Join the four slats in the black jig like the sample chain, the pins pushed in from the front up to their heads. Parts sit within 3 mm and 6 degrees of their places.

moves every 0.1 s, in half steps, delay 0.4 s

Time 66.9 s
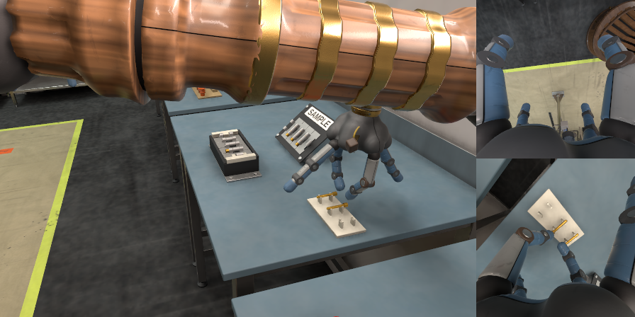C528 R560617426486599496469499595018t500481679i646500658m500519679r356500660e564526326 L360568513500600500581500442195t500610679i610500679m500390679r390500679e445511455

hold
hold
R496496500
R496496502
hold
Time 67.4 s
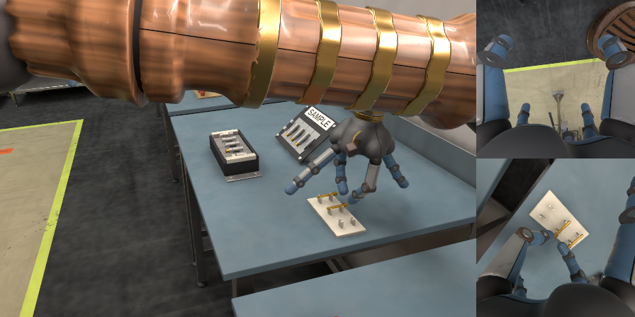C528 R560618425487599496471500596018t500481679i646500658m500519679r356500660e564526325 L360568513500600500581500442195t500610679i610500679m500390679r390500679e445511455

hold
hold
R496508498
R496518498
R498520500e497508514
R498518500t500503500m500498500r498500498
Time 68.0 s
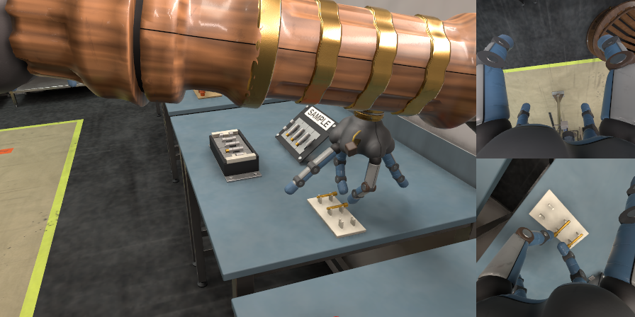C528 R560618426487599496471500596018t500481679i646500658m500519679r356500660e564526326 L360568513500600500581500442195t500610679i610500679m500390679r390500679e445511455

R498516500t500505500m500495500
R498514500500500500500t500505500
Rt500505500m500495500r497500497
R496500498t500505500m500495500
Rt500500499m500497500
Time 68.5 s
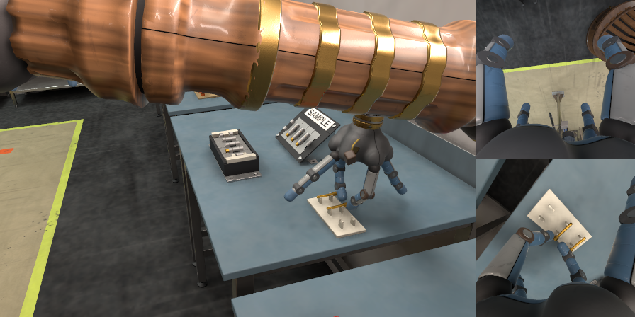C528 R560623426487599496471500596014t500484679i646500658m500518679r357500660e564529327 L360568513500600500581500442195t500610679i610500679m500390679r390500679e445510455

Rt500505496i498500502m500491494r497500498
Rt500511493i493500506m500483489r501500501
Rt500516490m501479485r506500504
Ri492500506m501480487r508500506
Rt500515491i492500506r508500506
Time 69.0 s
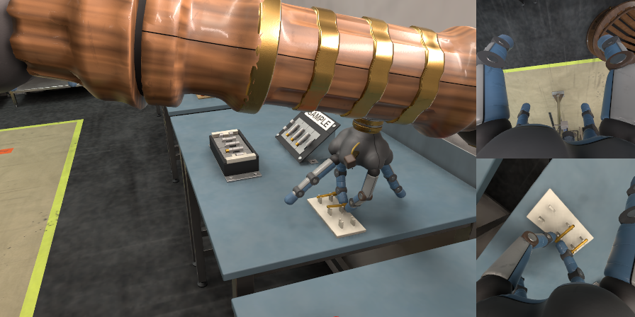C528 R560624426487599496471500596008t500487679i646500658m500514680r358500661e564529327 L360568513500600500581500442195t500610679i610500679m500390679r390500679e445510455

R496494500i492500506r508500505
R496484500i492500505r508500505
R494472502500496500500i492500505r508500505
R479464511502480498500i492500505r508500505
R460462527506462498500i492500505m500480487r509500505e500478530
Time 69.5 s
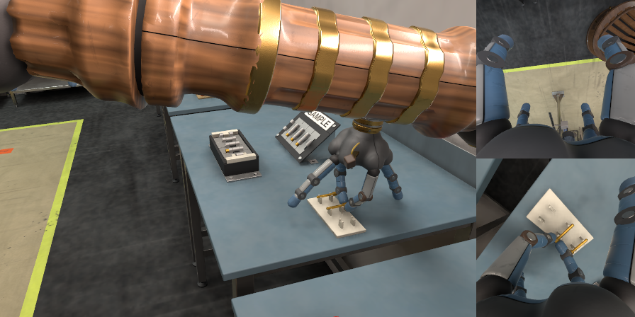C528 R560624426487599496471500596004t500488678i635500666m500512678r365500667e564529327 L360568513500600500581500442195t500610679i610500679m500390679r390500679e445510455

R440466540508442497500i493500504r507500504e497480546
R427472549508428495500e494484557
R417478556510422495500r504500502e490486565
R417482556510422495500
R419484553508422495500i498500501
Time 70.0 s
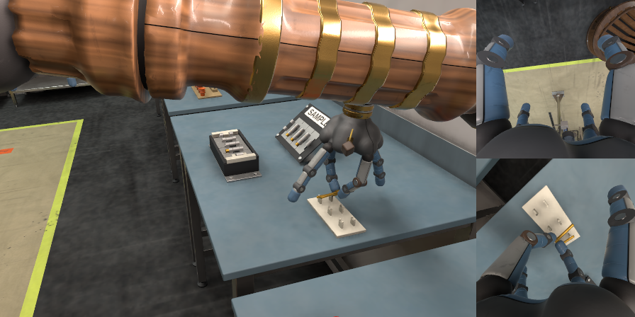C528 R552616431489599497446497584004t500488678i622500675m500512678r379500675e564524331 L360568513500600500581500442195t500610679i610500679m500390679r390500679e445510455

R419486553506422496500e479488578
R419486555506422496500
R419486555506422494500
R419488553506420494500e467492580
R419490553504420494500e463484583
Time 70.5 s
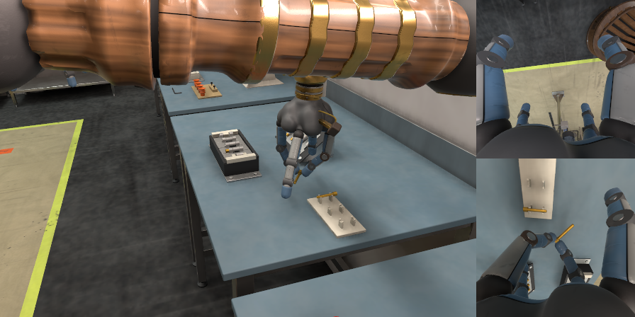C528 R531612447496600498403496524004t500488678i619500676m500512678r383500677e561520349 L360568513500600500581500442195t500610679i610500679m500390679r390500679e445511455

R419490553502422494500
R419490555502422494500
R419492555502422494500e451492577
R421494553499422492500e445486580
R421496553499420492500e439492580
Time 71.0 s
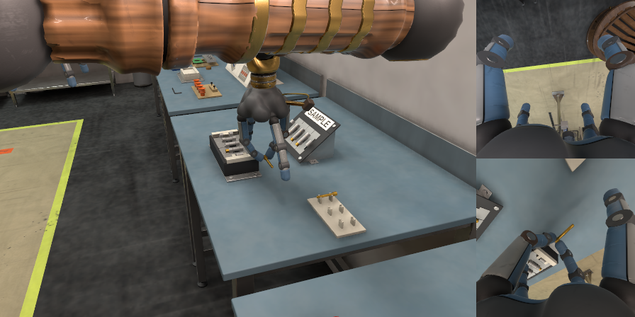C528 R510609462502600500414502450004t500488678i619500676m500512678r383500677e552516370 L360568513500600500581500442195t500610679i610500679m500390679r390500679e445511455

R419498553497420492500e435498576
R421502553497422492500e431496575
R423508551497424492500
R433516544495432492500
R444524536497446492500
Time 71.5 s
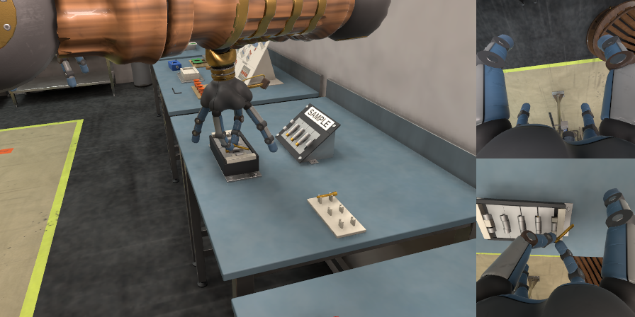C528 R491608477508600501465504406004t500488678i619500676m500512678r383500677e541514387 L360568513500600500581500442195t500610679i610500679m500390679r390500679e445511455

R467530520500468496500
R488526505500486498500
R502514496
hold
hold
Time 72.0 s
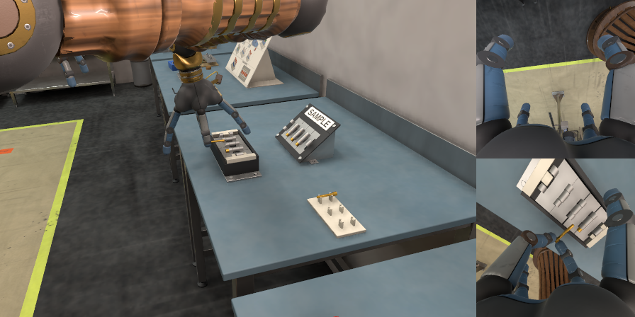C528 R472614490513599503528499404004t500488678i619500676m500512678r383500677e521516406 L360568513500600500581500442195t500610679i610500679m500390679r390500679e445511455

R500498498
R500498498502500500500
R504502500
R510504501
R512504501
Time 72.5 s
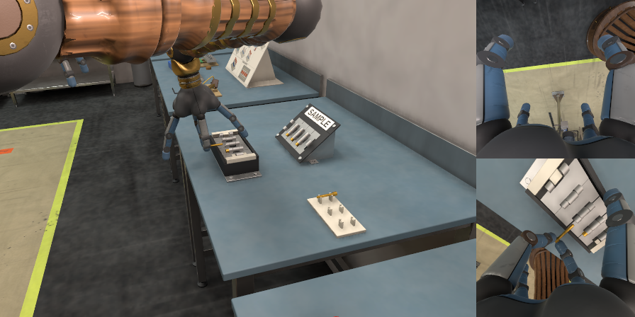C528 R473616490514599503529499404004t500488678i619500676m500512678r383500677e521517406 L360568513500600500581500442195t500610679i610500679m500390679r390500679e445511455

R512500501e498500500
R512496501500500500500e498498500
R510494501e498498502
R510496499
R510494499
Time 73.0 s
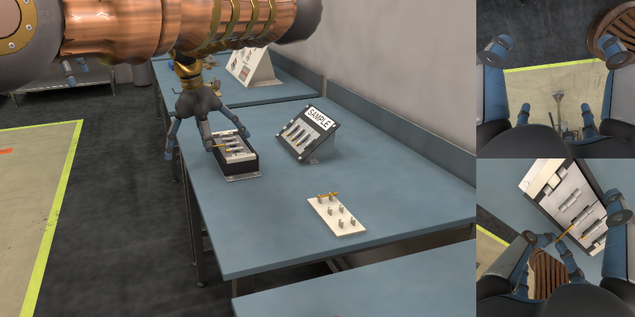C528 R475617491514599504529500404004t500488678i619500676m499512678r383500677e521517405 L360568513500600500581500442195t500610679i610500679m500390679r390500679e445510455

R510494499
R508496499
hold
R502498498
hold
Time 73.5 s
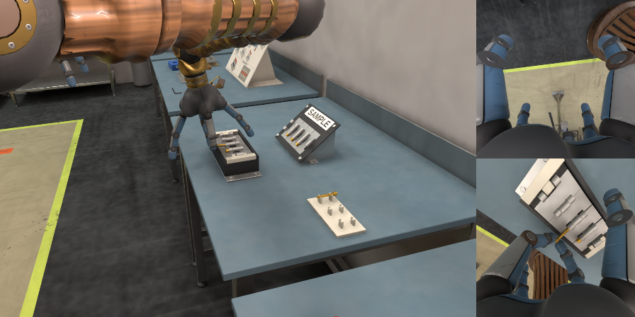C528 R477616492514599504529499404004t500488678i619500676m499512678r383500677e522516405 L360568513500600500581500442195t500610679i610500679m500390679r390500679e445511455

hold
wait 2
R500498496i499500500m502481488r501500500
R502498494
hold
Ri498500500
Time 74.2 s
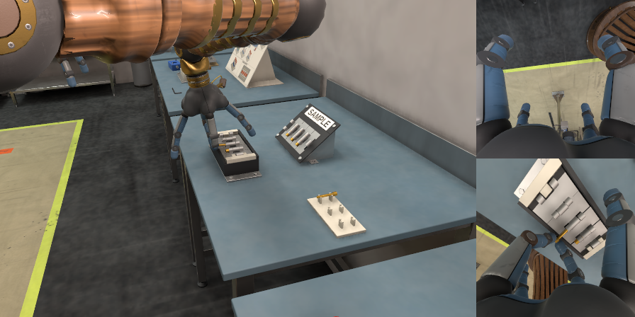C528 R478616492514599504529499404004t500488678i619500676m499512678r383500677e522516405 L360568513500600500581500442195t500610679i610500679m500390679r390500679e445511455

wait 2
Rt500507496m500490494
Rt500499500i501500500m500499500
Rm500501500
Rt500499500i501500500m500501500
Rt500499499m500502499
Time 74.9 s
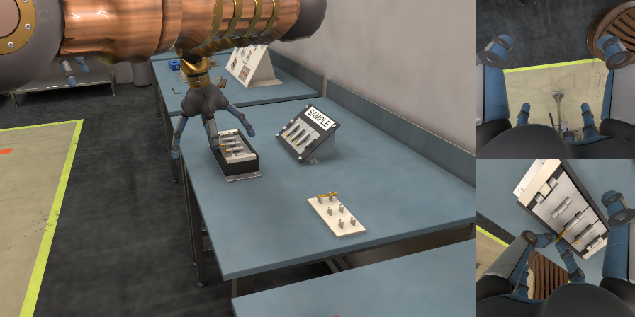C528 R478616492514599504529499404004t500488678i615500677m500512678r384500677e523516404 L360568513500600500581500442195t500610679i610500679m500390679r390500679e445511455

Rt500498499m500502499
Rt500497499m500503499
Rt500497500i510500495m500503500r490500495
R496496496t500497501i517500491m500502501r483500491
R486494493i517500490m500502501r483500490
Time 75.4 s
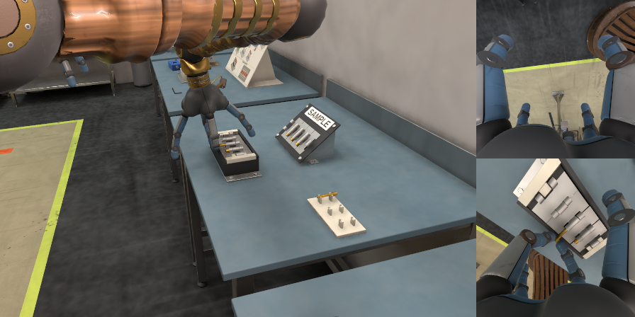C528 R478616492514599504529499404009t500486678i617500677m500515678r384500677e523516405 L360568513500600500581500442195t500610679i610500679m500390679r390500679e445511455

R480494493i516500489r484500489
R480496497i513500490r486500489
R484498505i510500492r489500492
R491500513
R497500514r497500498
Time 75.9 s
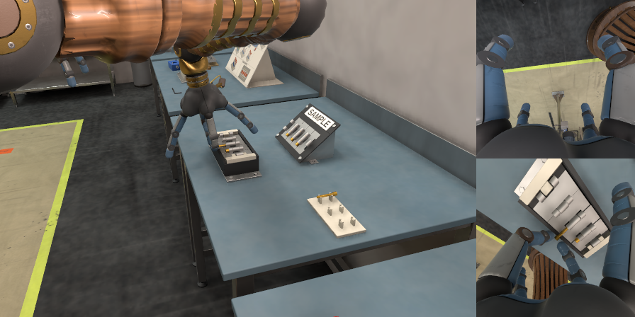C528 R476615491514599504529499404017t500482678i633500668m500518678r368500668e522516405 L360568513500600500581500442195t500610679i610500679m500390679r390500679e445511455

R503498512i502500499
R513498509
R522498507
R528498506
R528498506r499500499e502498498
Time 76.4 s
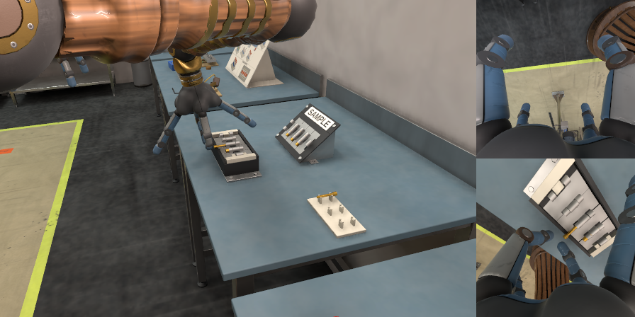C528 R473615495514599503529499404017t500482679i645500658m500519678r354500658e518517407 L360568513500600500581500442195t500610679i610500679m500390679r390500679e445511455

R522498505
R514496503
R508498499
hold
R498498496r498500498
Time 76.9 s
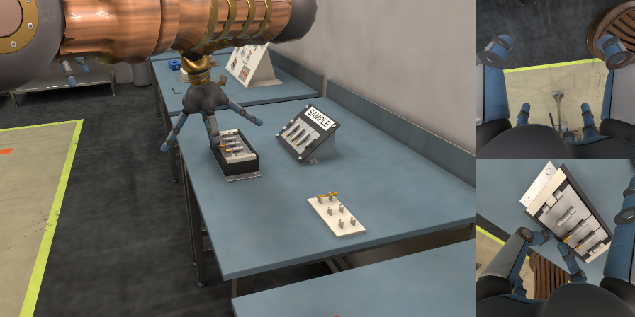C528 R479616497514599503529499404017t500482679i645500659m500518678r355500659e519517407 L360568513500600500581500442195t500610679i610500679m500390679r390500679e445511455

R489496493
R489494493
hold
hold
hold
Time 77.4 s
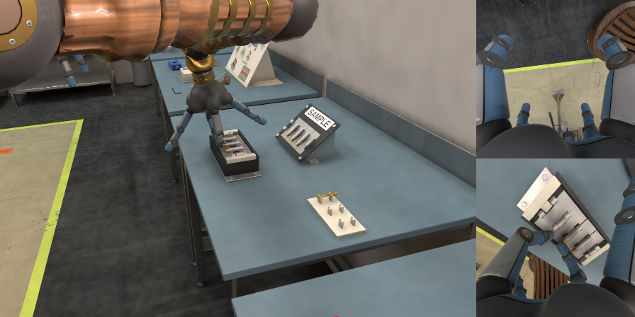C528 R481615498514599504529499404017t500482679i645500659m500518678r356500659e520517407 L360568513500600500581500442195t500610679i610500679m500390679r390500679e445510455

R504484494502506502500
R513470487502516502500t500499500
R536470470504540504500
R557478454507562508500e555498456
R569486447507574510500e561500448
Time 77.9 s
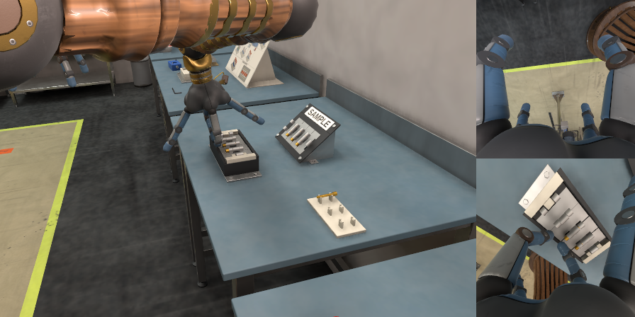C528 R480614497513599504528500404017t500482679i645500659m500518678r356500659e520516406 L360568513500600500581500442195t500610679i610500679m500390679r390500679e445510455

R573492445505580512500e560504442
R573498445503582510500e556508440
R571498445503582510500e552514440
R569500445501582508500e548514439
R571500445499582508500e542514441
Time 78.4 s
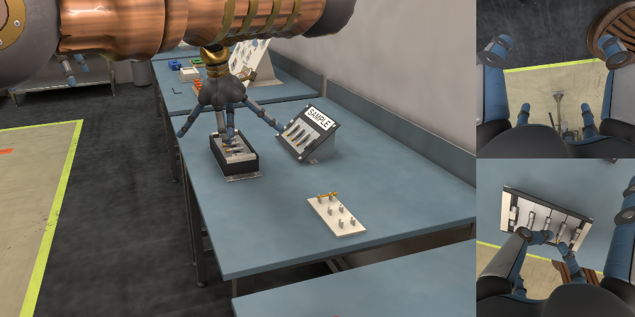C528 R492609487510599503478505402018t500481679i645500659m500518678r356500659e532514397 L360568513500600500581500442195t500610679i610500679m500390679r390500679e445510455

R570502443499580508500e540516439
R573504445499580508500e538516437
R571504445496582506500e532514442
R571504445494582506500e528516442
R571504445494580506500e526518440
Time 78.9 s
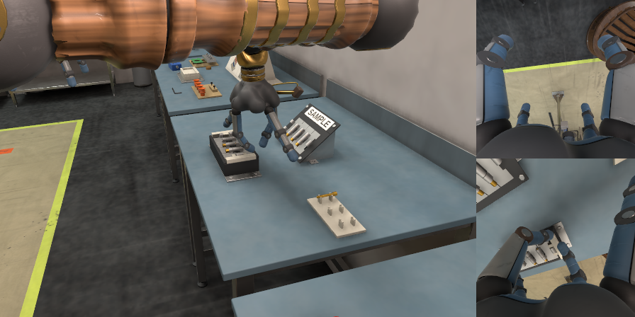C528 R511609472503600501415503447018t500481679i645500659m500518678r356500659e547516379 L360568513500600500581500442195t500610679i610500679m500390679r390500679e445510455

R571506445494580506500e524514440
R569506445492582505500e520510445
R569506447492582505500e517512449
R569508447490580505500e513514455
R567512448490578505500e511514455
